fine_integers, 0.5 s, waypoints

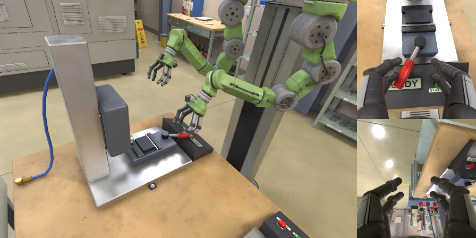R 420 -319 181, 56 10 -82, -18 98 0, 60, tips 18 -38 146, 18 38 147, -18 38 147, -18 -38 147. L 475 15 104, 59 -4 -81, -8 -100 -1, 60, tips 18 38 147, 18 -38 146, -18 -48 147, -18 39 147. Camera 919 556 638, -50 -65 -57, -82 57 8
41986,-31851,18095,-2262,25238,725,5950,1795,-3778,14635,1842,3772,14671,-1842,3772,14670,-1842,-3772,14670,47457,1477,10398,29703,-1278,9710,5997,1842,3796,14658,1842,-3801,14642,-1842,-4811,14656,-1842,3864,14654

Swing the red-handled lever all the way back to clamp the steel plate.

41906,-31963,18083,-2256,25233,731,5966,1801,-3728,14652,1842,3802,14673,-1842,3802,14673,-1842,-3802,14673,47274,-7485,10155,29643,-1261,9620,6025,1842,3820,14661,1842,-3835,14646,-1842,-2784,14534,-1842,3832,14652
